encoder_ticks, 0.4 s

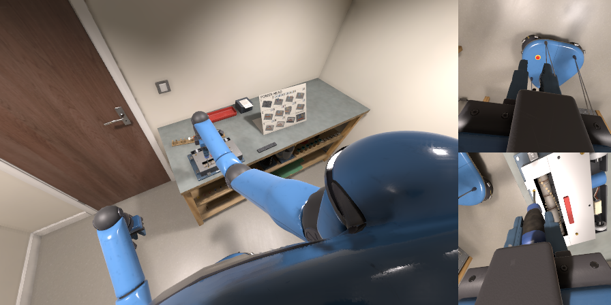R joints -4 40 62 0 -101 -75, 657 -176 1055, 0 0 -100, 98 -19 0, 30. L joints 3 -3 114 0 -111 -3, 410 231 1003, 1 0 -100, 0 -100 0, 22. Torso joints 844. Base. Head -27 52. Camera 96 -34 1763, 55 -28 -79, -45 -89 0
2003,2498,2751,2048,897,1193,30,2078,2019,3348,2049,781,2018,22,844,0,0,2048,1741,2639

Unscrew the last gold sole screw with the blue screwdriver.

2004,2494,2756,2049,897,584,0,2078,2020,3347,2049,781,2018,22,843,0,0,2048,1742,2639
